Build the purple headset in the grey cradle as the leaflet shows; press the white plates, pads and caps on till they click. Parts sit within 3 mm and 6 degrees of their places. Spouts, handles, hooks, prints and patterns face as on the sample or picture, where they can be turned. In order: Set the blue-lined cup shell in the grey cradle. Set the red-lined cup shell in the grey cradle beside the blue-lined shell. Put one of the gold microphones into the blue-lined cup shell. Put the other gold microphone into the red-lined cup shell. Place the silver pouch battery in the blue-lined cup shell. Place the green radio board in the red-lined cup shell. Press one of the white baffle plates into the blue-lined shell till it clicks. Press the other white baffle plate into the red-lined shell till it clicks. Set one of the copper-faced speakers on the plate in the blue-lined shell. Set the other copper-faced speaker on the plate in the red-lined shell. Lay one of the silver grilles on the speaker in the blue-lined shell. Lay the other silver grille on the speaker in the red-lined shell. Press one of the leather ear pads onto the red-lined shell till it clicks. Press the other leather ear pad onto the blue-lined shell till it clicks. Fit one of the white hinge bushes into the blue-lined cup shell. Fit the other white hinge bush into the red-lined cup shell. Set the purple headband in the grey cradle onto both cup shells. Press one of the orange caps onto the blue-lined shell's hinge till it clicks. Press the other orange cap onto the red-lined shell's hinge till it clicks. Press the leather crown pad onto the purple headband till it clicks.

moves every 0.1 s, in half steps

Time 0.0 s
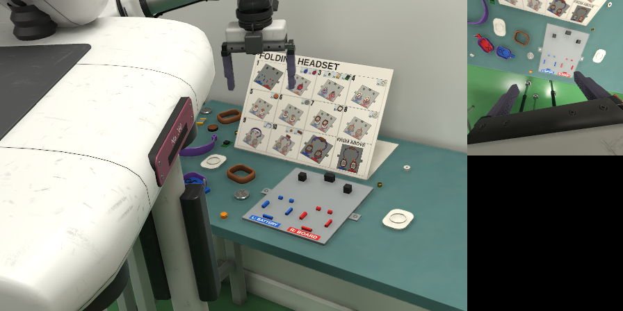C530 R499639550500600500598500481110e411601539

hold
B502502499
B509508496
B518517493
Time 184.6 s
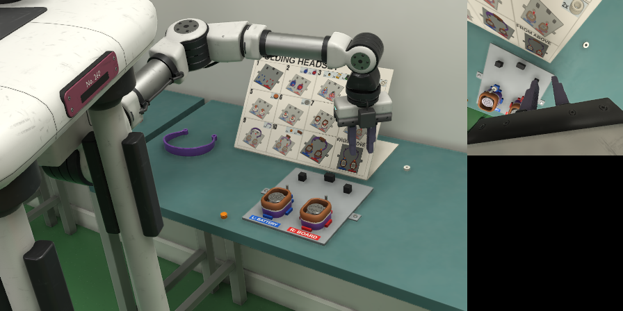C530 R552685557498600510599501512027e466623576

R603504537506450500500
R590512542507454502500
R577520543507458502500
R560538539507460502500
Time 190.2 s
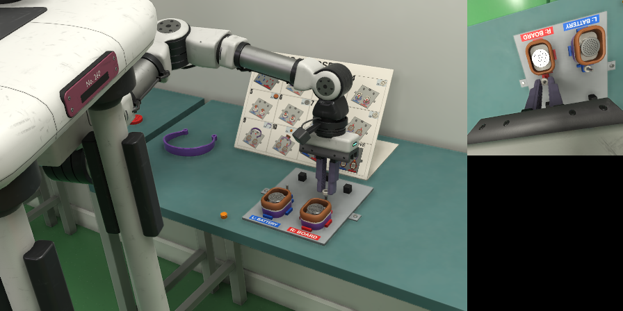C530 R527695535490599486419500558013e453623584

hold
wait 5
R498502501
R498506501
R500510500
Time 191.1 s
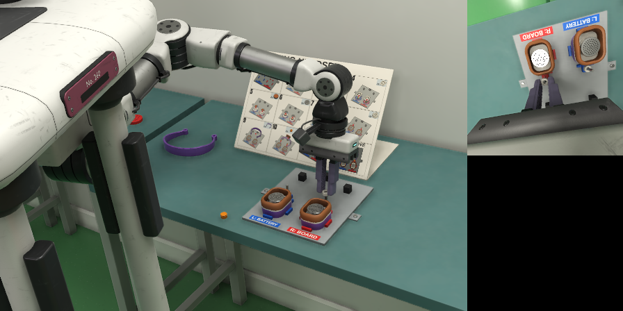C530 R527695536490599486419500558013e453623584

R500510500
R500512500
R500512500
R500512500
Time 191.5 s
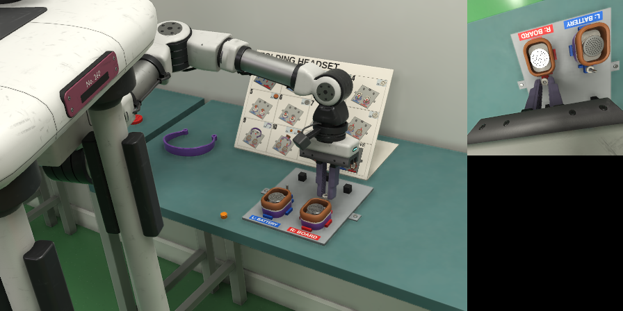C530 R527698536490599486419500558013e453625584

R500512500
R499512498
R499512498
R500512500
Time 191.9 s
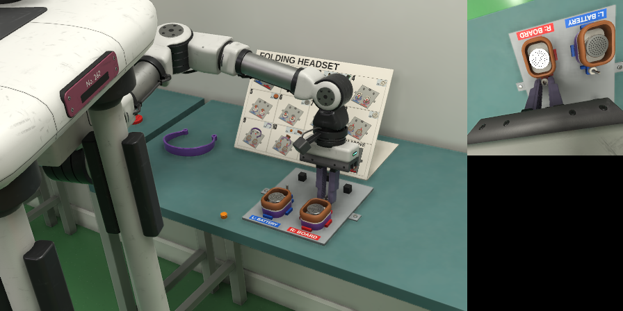C530 R527700535490599486419500558013e454626584

R498512501
R498512501
R500510500
hold
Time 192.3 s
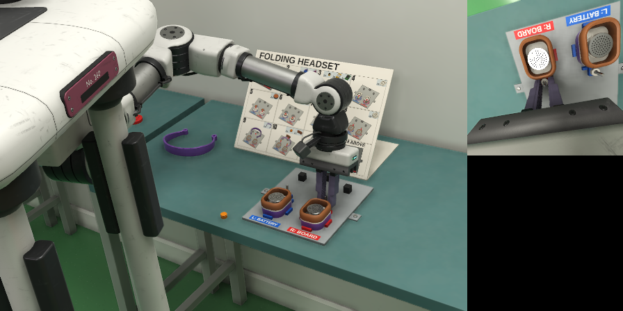C530 R527702535490599486419500558013e454627584

R500500500
hold
hold
R500500500500500500504
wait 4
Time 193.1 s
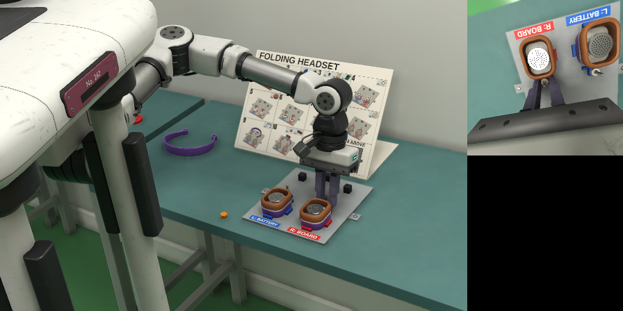C530 R527702535490599486419500558017e454627584

hold
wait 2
R500484500
R498466501e493492503
R492442507500494500500e481478505
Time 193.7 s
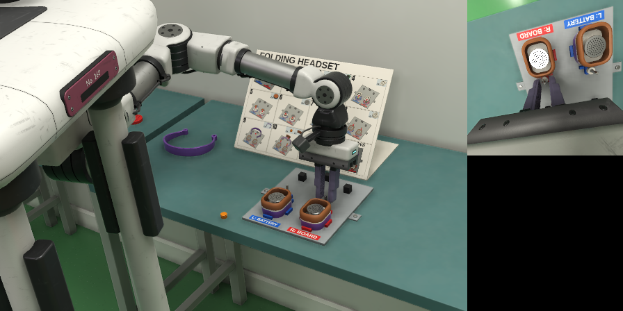C530 R527698536490599486418500558017e453626584

R483430517502484499500
R461432537504472499500
R438448556504464499500
R424470569502458499500
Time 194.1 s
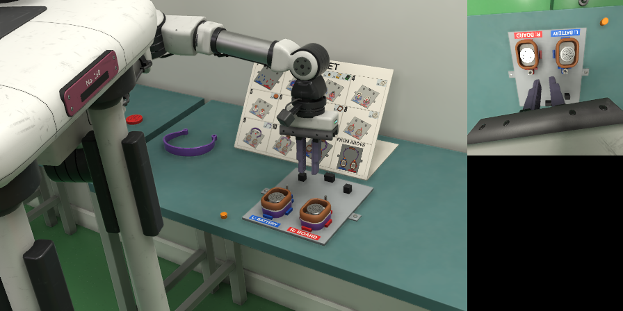C530 R517685544494599486408500539017e441617587

R421488572504458499500
R420496575504458500500
R420500575504458500500
R418500575504456500500
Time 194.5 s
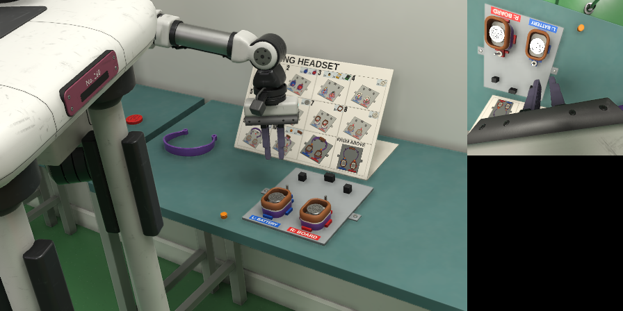C530 R501685560499599488400500510017e418613590

R418500575504456500500
R418500575504458500500
R418502575505458502500e398512486
R418502575505458502500e402530487
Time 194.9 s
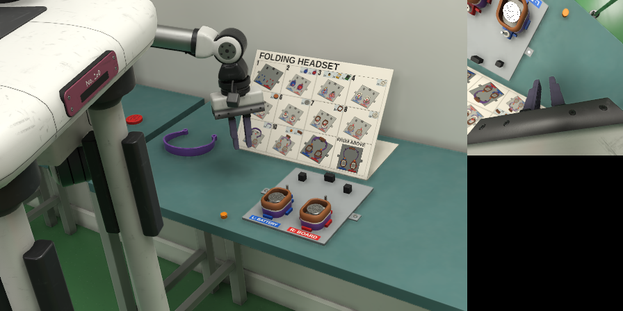C530 R483685575502600492402500478017e396611587

R418500575505458502500e410520479
R418500575505458502500
R418500575503458503500
R416500576503458503500
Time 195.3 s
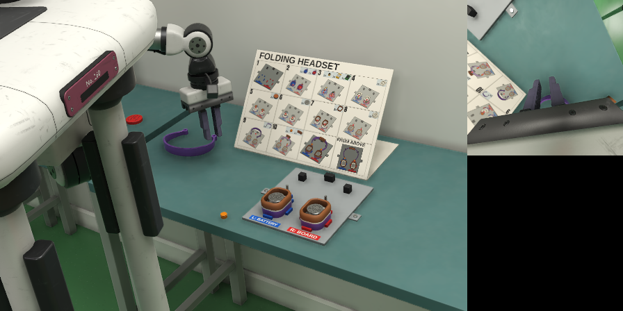C530 R466685591503600495413500450017e378613581

R416502576503458503500
R418506575506456504500
R419514573504458505500
R429532565503460503500
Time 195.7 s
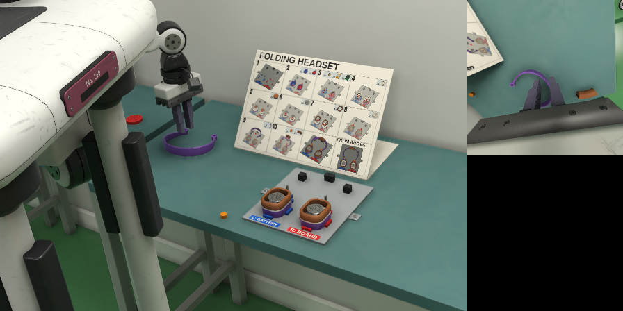C530 R449687607501600498433500426017e367612575

R441548553503464503500
R463552532503474503500
R482546515501486502500
R495532504e498522507
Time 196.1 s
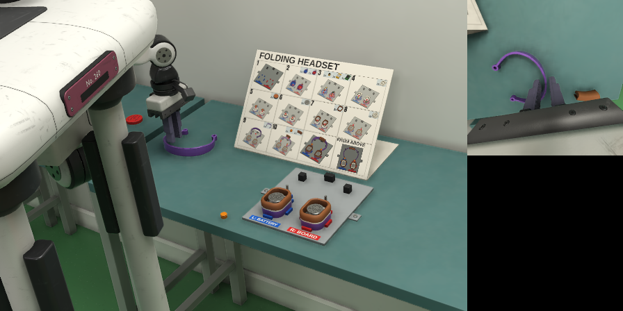C530 R443696612500600500445500416017e364615574

R499518503
hold
hold
hold
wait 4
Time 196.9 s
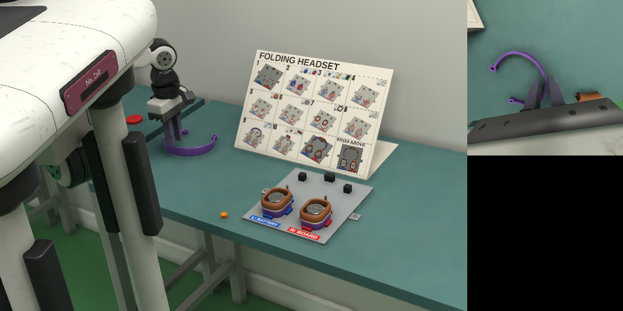C530 R442698613500600500445500416017e363617574

R500510500
R500522500500498500500
R500528500
R500528500502498499500
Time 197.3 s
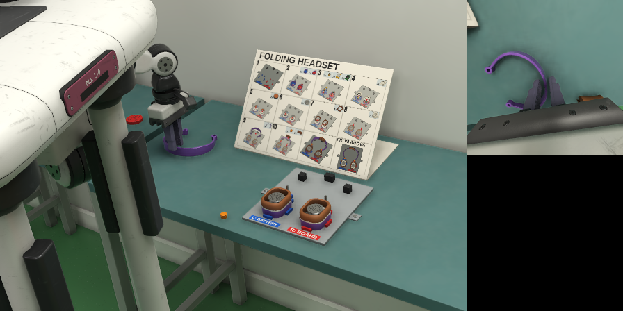C530 R442702613500600500446500416017e364619575

R500524500
R500518500
R500510500
hold
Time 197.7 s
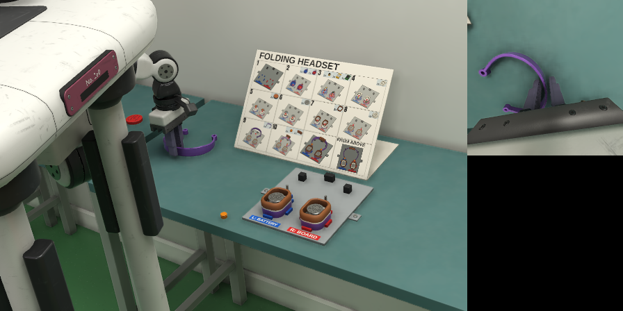C530 R442705613500600500446500416017e364621576

hold
R500500500501500502482
hold
hold
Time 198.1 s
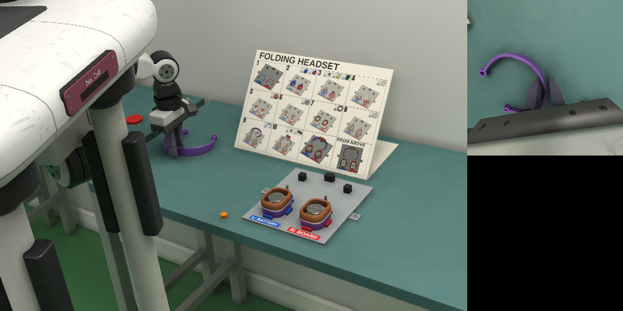C530 R442705613500600501446500416014e364621576

hold
hold
hold
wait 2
R500482500
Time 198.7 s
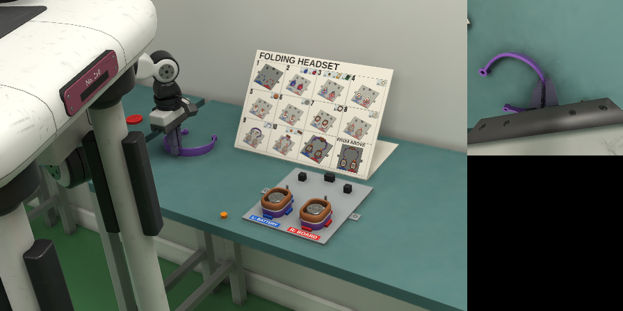C530 R442705613500600501446500416004e364621576

R500464500499504498500
R502446495499518498500
R506438487500534500500
R514440471500548500500
